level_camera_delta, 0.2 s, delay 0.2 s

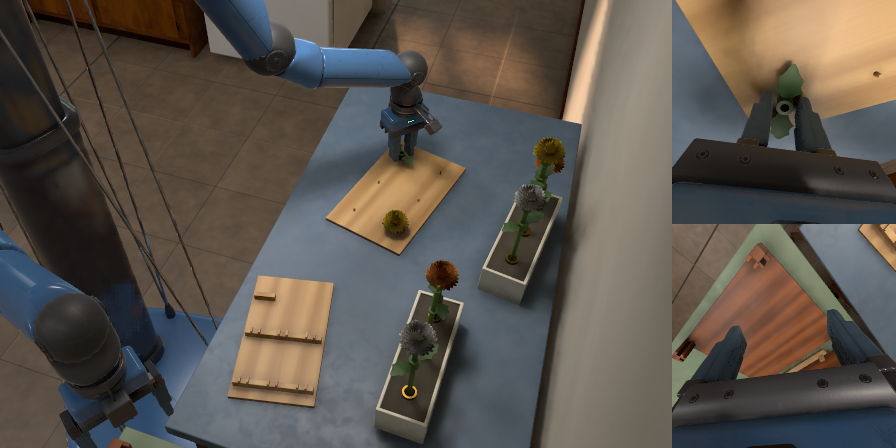R -278 838 388, 5 100 -5, 80 -1 61, 94. L 145 1023 1130, 0 100 0, -90 0 -44, 29. Base. Camera 1048, 0 75 66, 100 0 0

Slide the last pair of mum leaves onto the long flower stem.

L500500500500500500494 B500500500
